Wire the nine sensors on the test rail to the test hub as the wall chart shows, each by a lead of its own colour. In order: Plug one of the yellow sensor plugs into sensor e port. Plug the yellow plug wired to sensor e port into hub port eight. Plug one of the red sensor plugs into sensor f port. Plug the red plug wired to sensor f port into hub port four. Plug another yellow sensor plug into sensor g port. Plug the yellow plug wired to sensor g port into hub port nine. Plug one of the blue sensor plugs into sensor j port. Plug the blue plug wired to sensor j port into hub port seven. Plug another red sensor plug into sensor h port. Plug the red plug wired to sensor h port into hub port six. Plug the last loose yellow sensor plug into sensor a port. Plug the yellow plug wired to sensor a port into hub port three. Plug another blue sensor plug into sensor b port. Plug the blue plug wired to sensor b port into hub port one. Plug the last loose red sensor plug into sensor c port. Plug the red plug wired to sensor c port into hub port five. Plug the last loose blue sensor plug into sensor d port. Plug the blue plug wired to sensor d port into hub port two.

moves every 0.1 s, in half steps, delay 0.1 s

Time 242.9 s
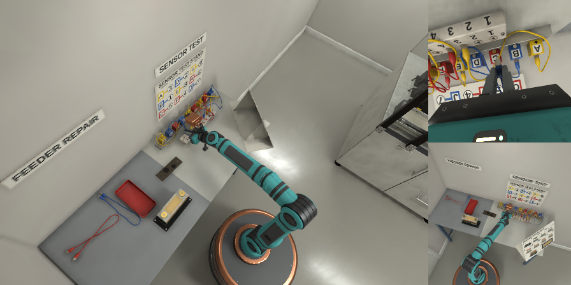C558 R505813453429549550443500418013

hold
hold
hold
R499504498
R498512501
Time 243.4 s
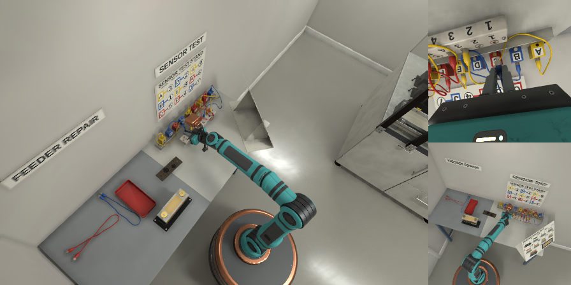C558 R505815453429549550442500418013

R498522501
R498530501
R499530498
R499530498
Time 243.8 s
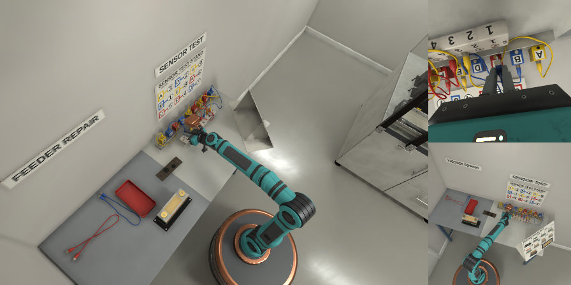C558 R504817453429549550442500418013

R501524498
R501520498
R501516498
R501514498
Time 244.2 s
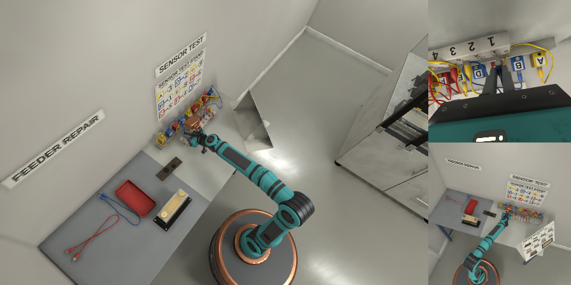C558 R504822453429549550442500418013

R500516500
R502518499
R502520499
R502522499
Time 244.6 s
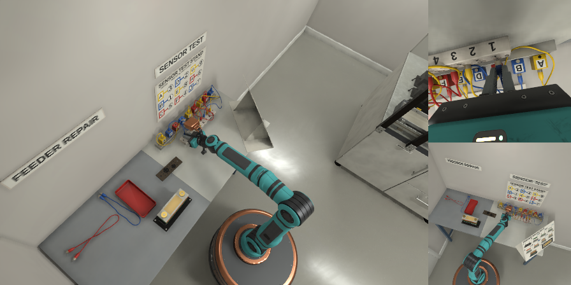C558 R504824453428548550442500418013

hold
hold
hold
hold
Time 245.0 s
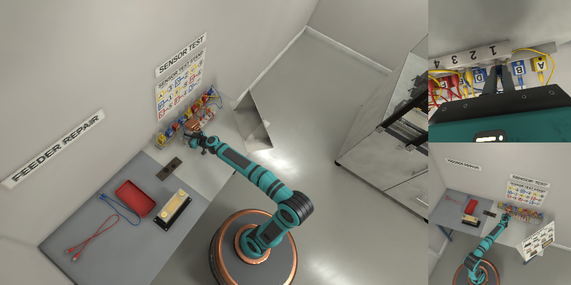C558 R504825453428547551442500418013

R500506500498500499515
R502500499498500499509
R507490494
R515478488
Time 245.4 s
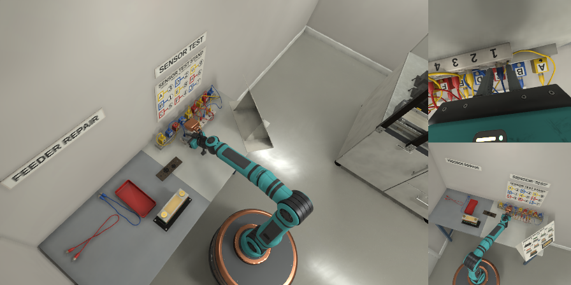C558 R504826453428548550442500418028

R526470481502502499500
R531462475504502501500
R532444466507500504500
R527426453508498508500
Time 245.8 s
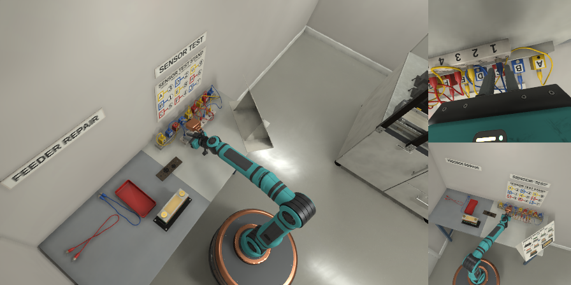C558 R507823451429548551442500419022

R503416435505496511500
R475414416498492515522
R442424393486488518500
R417436375473486522500
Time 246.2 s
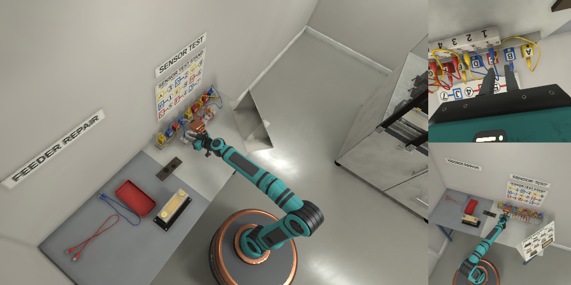C558 R509812443426543551443500418028

R402450367457486524500
R397460362442490524500
R397472364432492523500
R398480366426494518500
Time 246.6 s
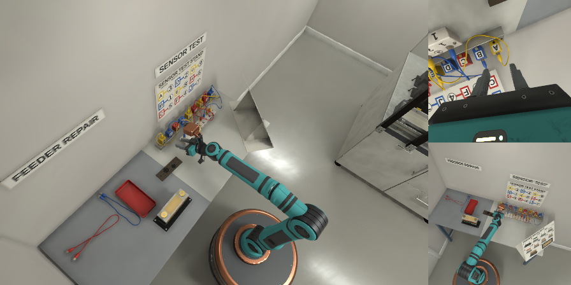C558 R495803425418542539450479416044

R400486367423496513500
R401488369423498508500
R403492369422500502500
R403494369422502496500
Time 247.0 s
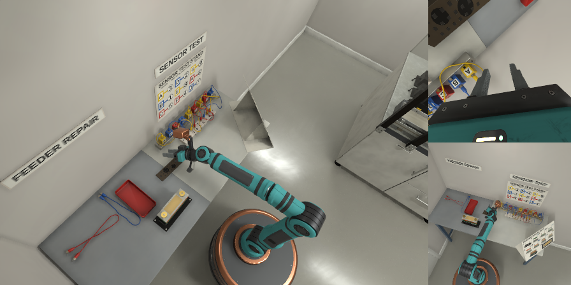C558 R480801405414546520454445430044

R403498369423504492500
R402498367424508487500
R402500367425510483500
R402502367426512479500
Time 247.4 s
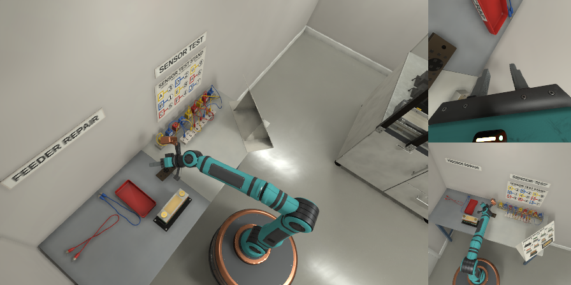C558 R465801386415553503451423458044

R402504367429516474500
R402506367430518469500
R400508367433522466500
R400508367436524463500
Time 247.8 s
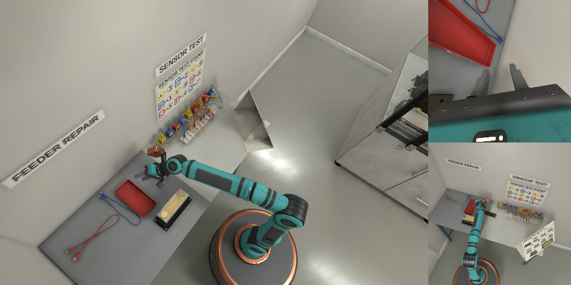C558 R450802366421561488440420492044

R400510367440528460500
R402512367443532457500
R403514369447536456500
R403514371451540455500
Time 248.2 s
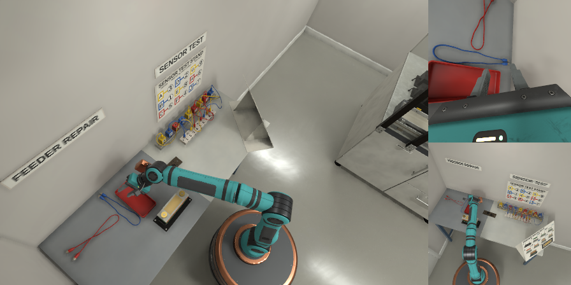C558 R434803347432569477427437526044

R403516371455542456500
R404518373457546456500
R401522371461548457500
R401526371466550457500
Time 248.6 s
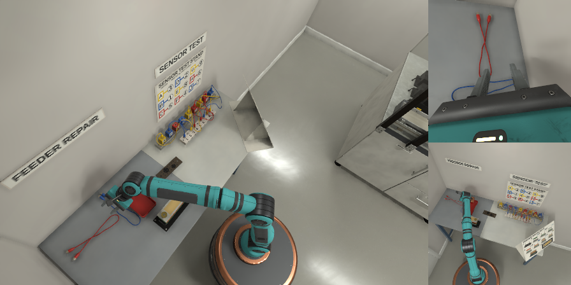C558 R419806327443577472424464554044

R399534370473546462500
R399542372479540466500
R406552380485528475500
R413558393489518482500
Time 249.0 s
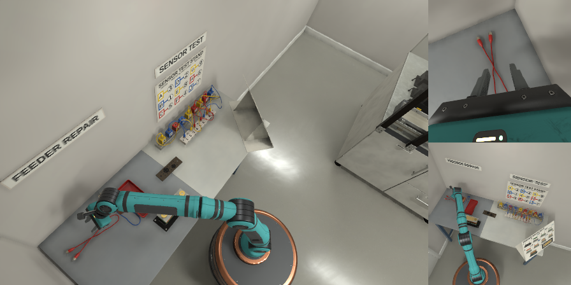C558 R404811308453584472436489576044

R431562415492508488500
R450560439495502491500
R471550460
R484536479
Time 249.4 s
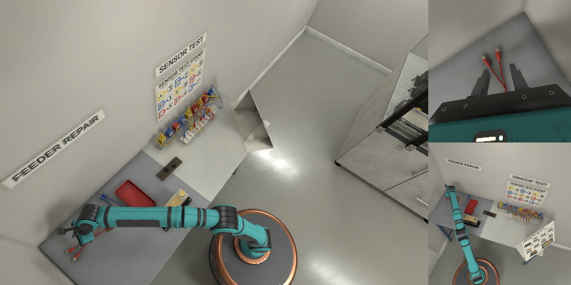C558 R392821294459587472441499581044

R493520489499498498500
hold
hold
R502500499500500500500
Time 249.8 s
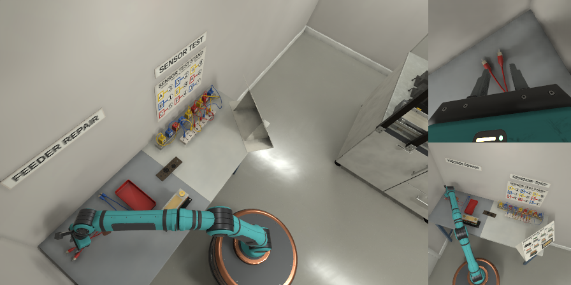C558 R389826291461587471441500581044

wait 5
R504494501
hold
hold
R491508496500500500483
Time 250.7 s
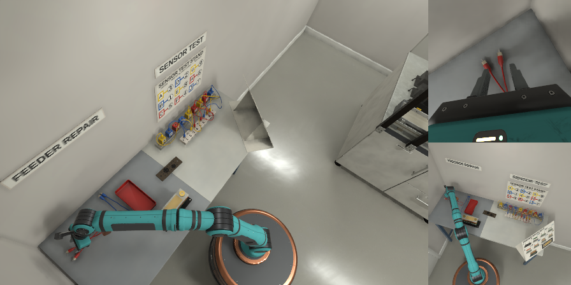C558 R389826291461587471441500581044

R478520489500502500500
R471532483
R470536479
R476532482
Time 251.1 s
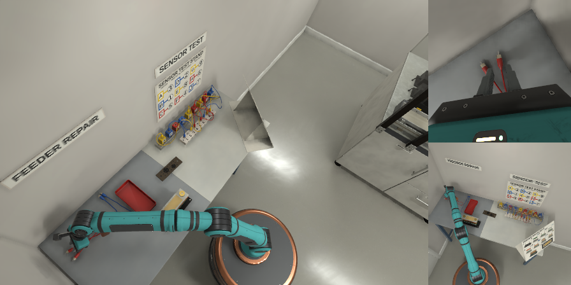C558 R387829290461588471441500581027

R484530486
R492522492
R497514497
R500508500
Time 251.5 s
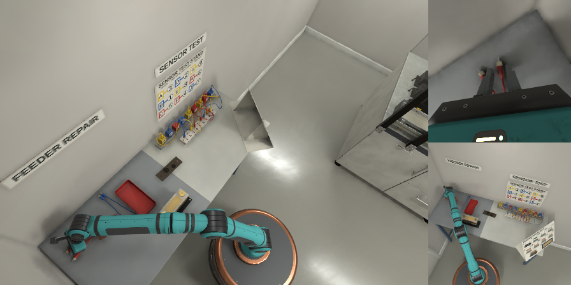C558 R383834288461588472441500581027

hold
R502500501
hold
R502498501500500500473
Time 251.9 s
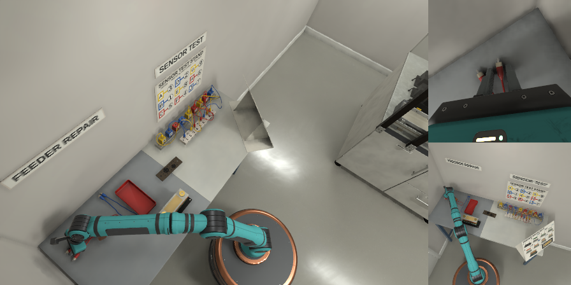C558 R383835287461587472441500581027

hold
hold
hold
hold
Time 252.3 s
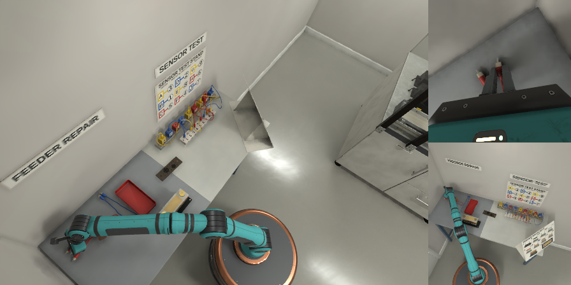C558 R383835288461588472441500581013

hold
R504476499501500504500
R506452498500498508500
R509414495500496515500
R513380494501490520500
R516352491503482528500
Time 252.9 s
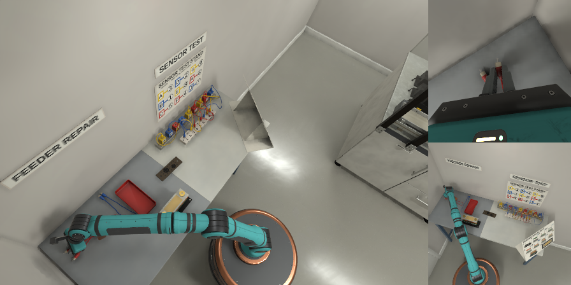C558 R383829287458586471441498580013

R521332486507474533500
R528318480511466541500
R533310477516460545500
R538306473520452553500
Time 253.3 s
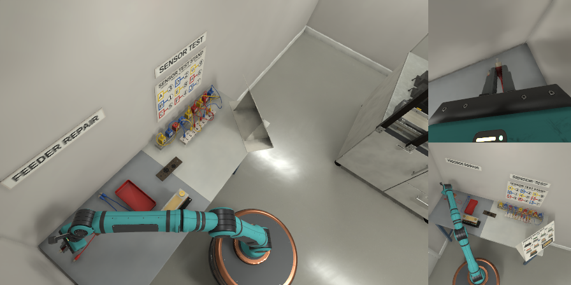C558 R386808286449580469433487573013

R543304474526446557500
R545308473531444562500
R545310475534444563500
R544314478536446565500
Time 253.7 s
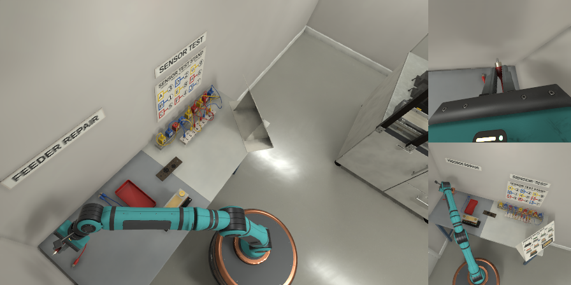C558 R392776281436567462424454547012

R540318481539448566500
R536320486541452568500
R531326492543454569500
R528334497545458569500
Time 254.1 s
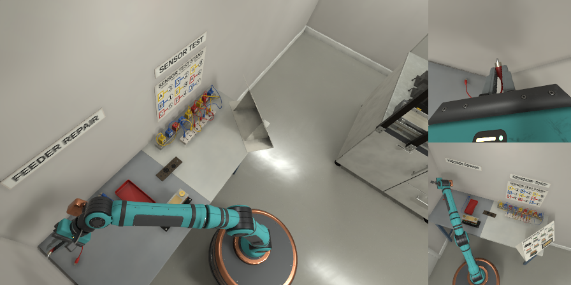C558 R397752278428554456434427518013

R523344502545462569500
R521358507547466568500
R522370513547468566500
R526378520549472566500
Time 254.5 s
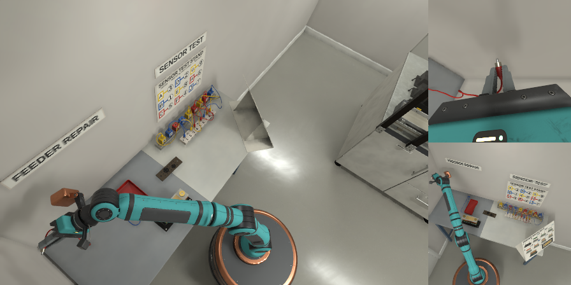C558 R400726278421538451466407483013

R532380527551476565500
R540370535551480567500
R549360545554484568500
R559350557554488570500
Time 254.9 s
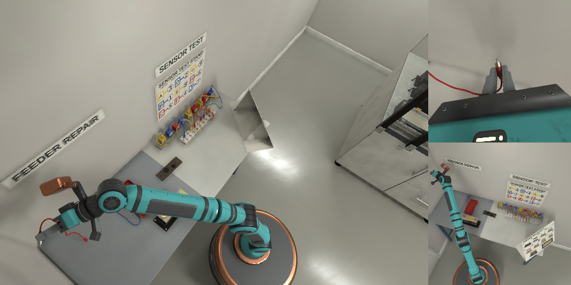C558 R405708282418524449502411455013

R570348566554492570500
R580356574556498568500
R591370585556502563500
R605392596557506557500
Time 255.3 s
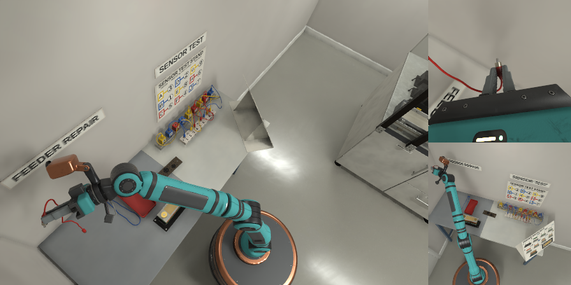C558 R414687292414509450532433433013

R617416605559510550500
R631444616560514544500
R643464623560516540500
R656480632561520535500
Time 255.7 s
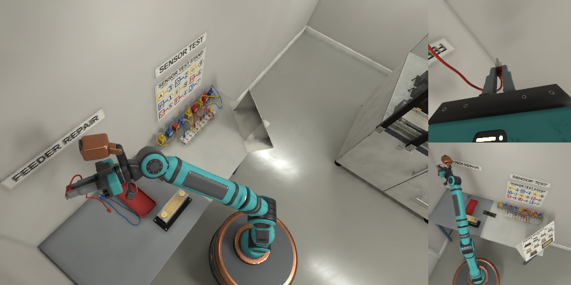C558 R429675305411500454542463417013

R664490640560524531500
R670496645562530529500
R674496648561532527500
R678496647560536523500
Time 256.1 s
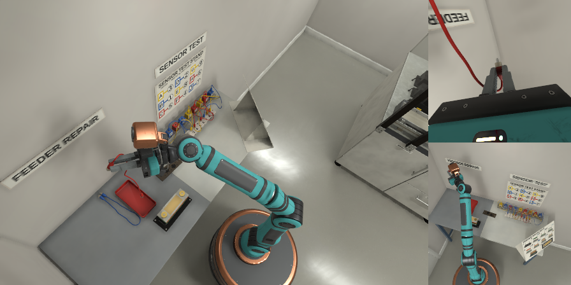C558 R455673328406496466534502406013

R682496646555538520500
R684500643548540516500
R685506641540542510500
R684518637528544505500
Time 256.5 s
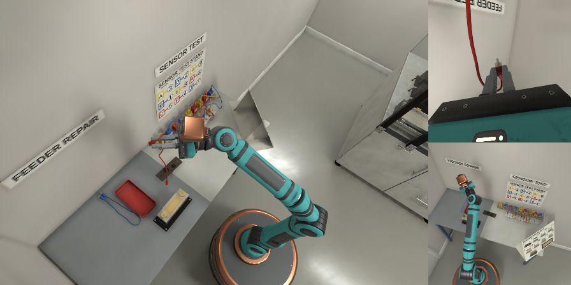C558 R479672347402493480517529406013

R682532629519546501500
R675558621509546495500
R666584610502544491500
R656614601494542487500
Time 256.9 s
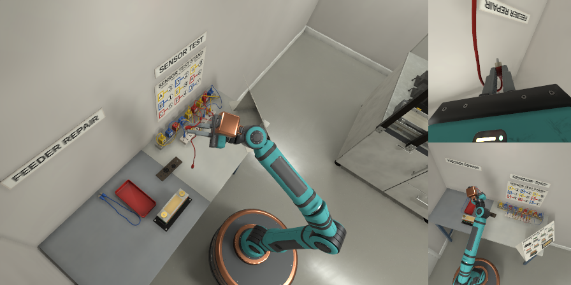C558 R509678369400492503493542409013

R643638592488540485500
R630656581485538483500
R617668572483536484500
R602670564481532484500
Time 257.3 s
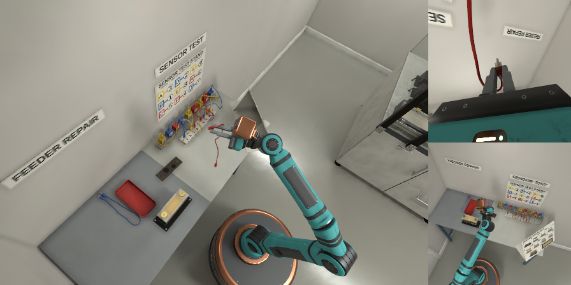C558 R531698383403499523478538410013

R585668560481530484500
R558658563479524483500
R532648572479518483500
R495632590479512483500
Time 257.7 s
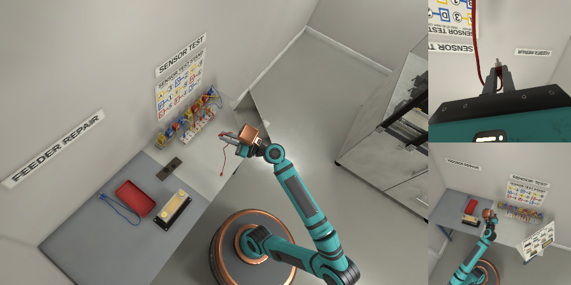C558 R543722392407508537468532411012

R463616609477508485500
R432600624480502487500
R412586634480500489500
R396576638483496490500
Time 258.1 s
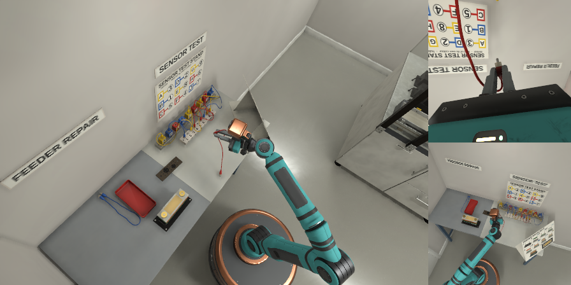C558 R538740408410520538467524409012

R390570639485496490500
R386572638485496492500
R388572636487496491500
R389578634487496491500
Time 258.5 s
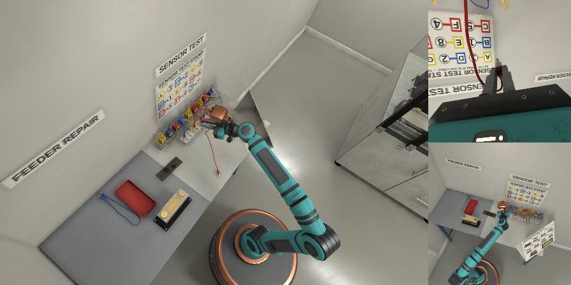C558 R522751429410528535470518406012

R392584629487498491500
R396592623487498491500
R405598615488498493500
R415604601488498493500
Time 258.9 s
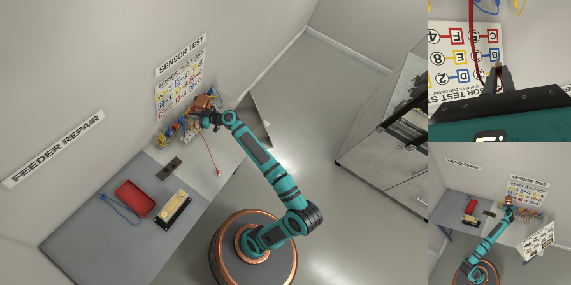C558 R505764449412535531472513405012

R426608588488498493500
R440614570487500491500
R454616554485500492500
R468614536485500492500
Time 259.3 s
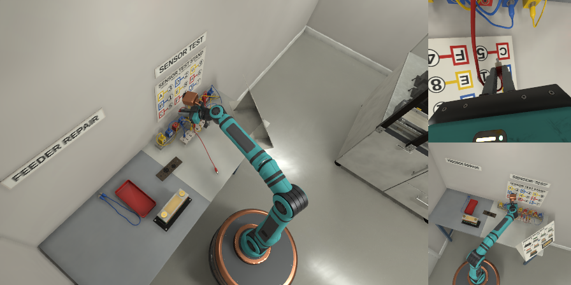C558 R495779462413540528473508404012

R479608522487500491500
R489596511489500490500
R495580503490500492500
R498554501
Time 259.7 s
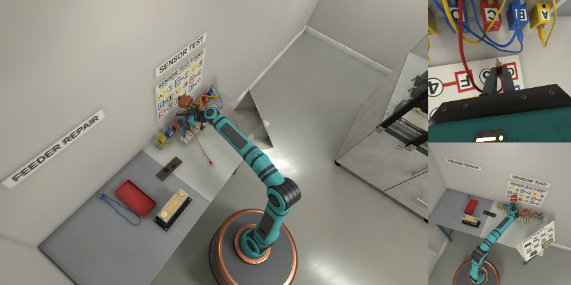C558 R491797467415546525473502404012

R499528498
hold
hold
hold
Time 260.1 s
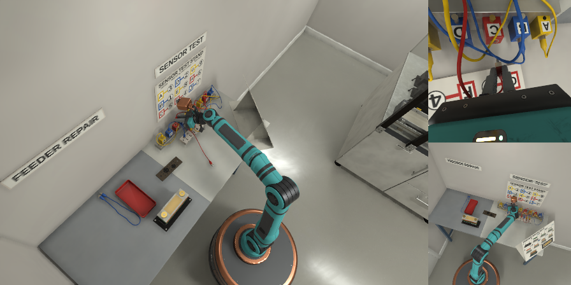C558 R490803467415548523473500404012

hold
hold
R499498496
hold
R498498494
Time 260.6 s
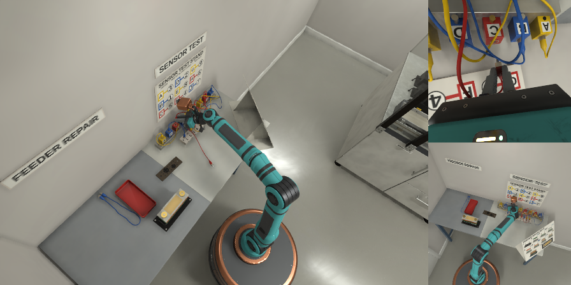C558 R490803467415548523473500404012

hold
hold
hold
hold
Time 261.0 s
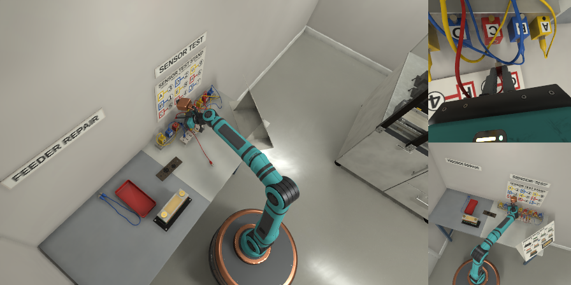C558 R490803467415548523473500404012

R499490496
R500486494
R501486489
R504494484
R504508484
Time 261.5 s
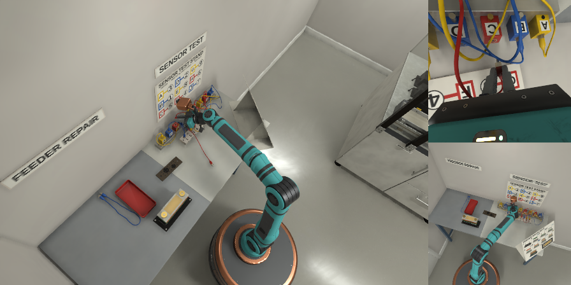C558 R490802466415548523473500404012

R505522488
R504534493
R503540495
R499538498
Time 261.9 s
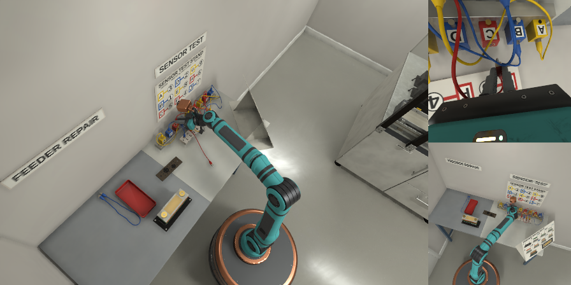C558 R491804464415548523473500404012

R500532500
R497524505
R496514509
R495506512
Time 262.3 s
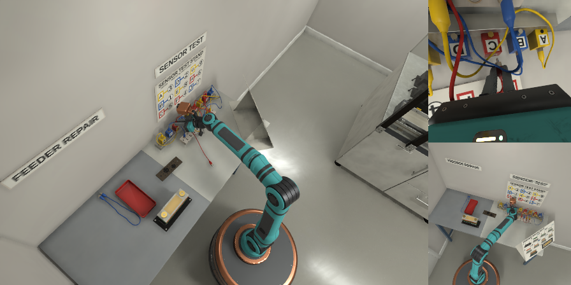C558 R490810465415548523473500404012

R495502512
R498502507
R499504502
R500508500
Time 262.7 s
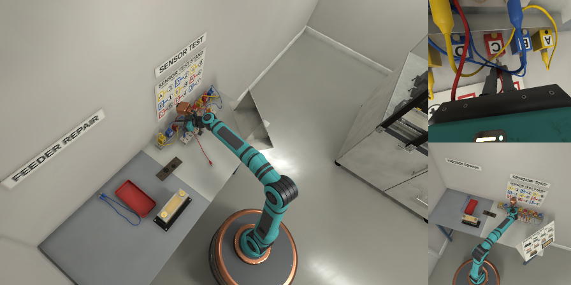C558 R490811467415548523473500404012

R499512498
R501514498
R499518498
R499518498
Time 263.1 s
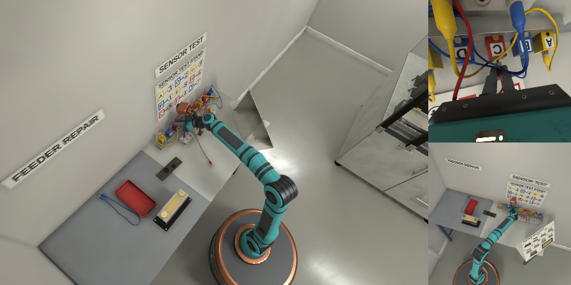C558 R490813467415548523473500404012

R499520498
R499520498
hold
hold
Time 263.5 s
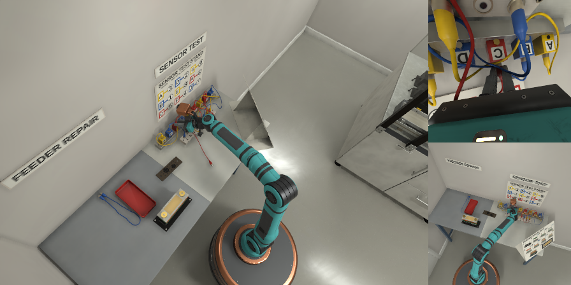C558 R490814467415547524473500404012

hold
hold
R499504498499498496514
R499498498499498496509
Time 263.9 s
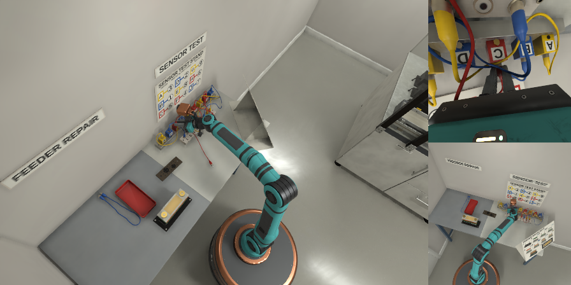C558 R490814467415547524473500404012

R507488496
R519478493
R530470490500502500500
R540460487502504501500
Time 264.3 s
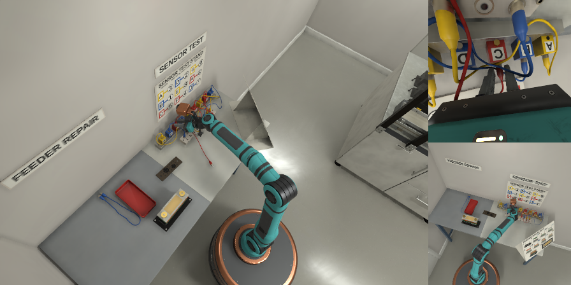C558 R490814467415548523474500403021

R550438485505504503500
R558416478503504503500
R565406464491500498500
R567408449475494492523
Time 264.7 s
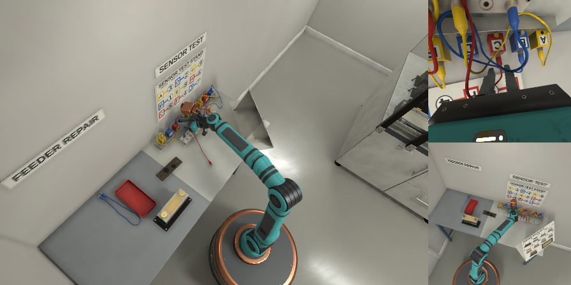C558 R497807465415547525472501404021

R570432429459492480500
R576458420448494468500
R580486414441498458500
R580504414441502450500
